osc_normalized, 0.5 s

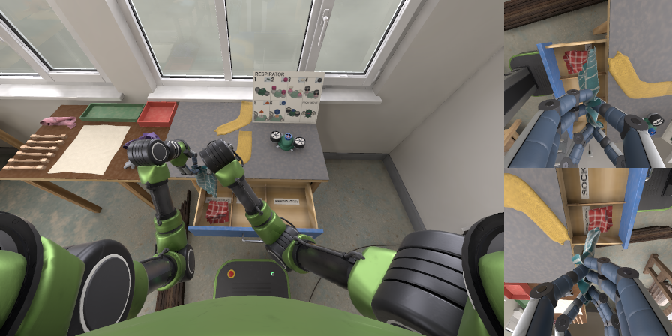R 481 158 999, 7 28 -96, -100 -2 -8, 0, tips 0 -8 144, 12 3 146, -12 4 147. L 482 230 996, 5 -18 -98, 98 -20 9, 0, tips 0 10 144, 12 -2 146, -12 -2 146. Base. Head 0 57. Camera 103 2 1601, 54 0 -84, 0 -100 0

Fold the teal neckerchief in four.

[0.089, -0.028, -0.190, 0.015, -0.009, 0.062, 1.00, 0.000, 0.000, 0.000, 0.000, 0.000, 0.000, 0.000, 0.000, 0.000, 0.023, -0.036, -0.223, 0.025, -0.001, 0.042, 1.00, 0.000, 0.000, 0.000, 0.000, 0.000, 0.000, 0.000, 0.000, 0.000, 0.000, 0.000, 0.000, 0.000, 0.000]
